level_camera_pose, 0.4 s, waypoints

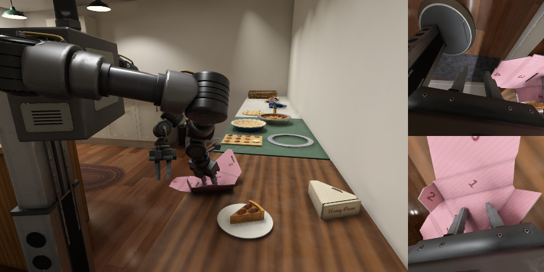R 13 441 851, 23 89 39, 80 6 -60, 44. L -183 445 908, 3 92 -39, 96 -14 -26, 37. Base. Camera 1320, -1 28 96, 100 2 0
R503610463523589539580506440044 L454611477503592461596486474037 B500500500

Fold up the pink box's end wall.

R505610462503592538578522441044 L457621476506591460595483474036
